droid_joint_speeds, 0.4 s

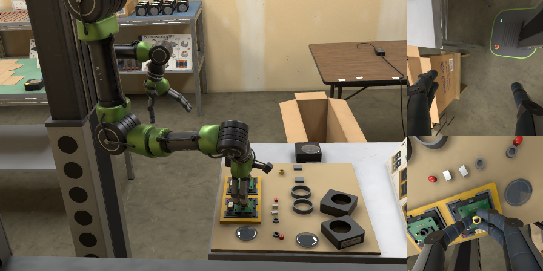R joints 19 -5 107 41 -103 93, 424 -263 987, 0 0 -100, -22 -97 0, 6, tips 0 -12 144, 12 11 146, -12 11 146. L joints 0 -57 145 0 -108 0, 137 220 1031, 34 0 -94, -94 0 -34, 126, tips 0 75 145, 12 -74 147, -12 -74 147. Torso joints 811. Base. Camera 490 -1396 1762, -13 88 -45, 99 11 -6

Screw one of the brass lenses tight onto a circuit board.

[-0.22, -0.30, 0.27, -0.75, 1.18, 1.80, 1.00, 0.000, 0.005, -0.001, 0.000, -0.003, -0.001, 0.000, -0.002, 0.000, -0.01, 0.00, 0.00, 0.00, 0.00, 0.01, 0.00, 0.000, 0.000, 0.000, 0.000, 0.000, 0.000, 0.000, 0.000, 0.000, 0.000, 0.000, 0.000, 0.000]
